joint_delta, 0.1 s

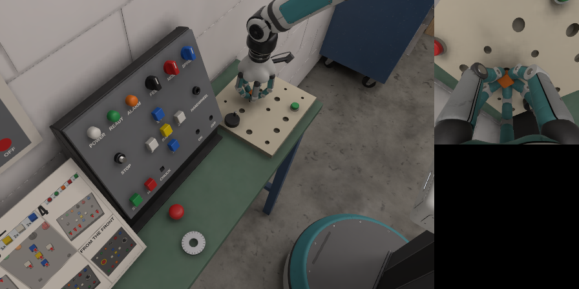R joints 1 49 90 0 41 -90, 651 -12 33, 0 0 -100, 2 100 0, 18, tips 0 -18 146, 16 -5 146, 9 14 145, -9 14 145, -16 -5 146. Torso joints 774. Base. Camera 341 665 831, 30 -47 -83, -82 -58 4

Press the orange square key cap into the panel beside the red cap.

R483452525500524517485t500515491i481505488m491484490r507484490l519506488
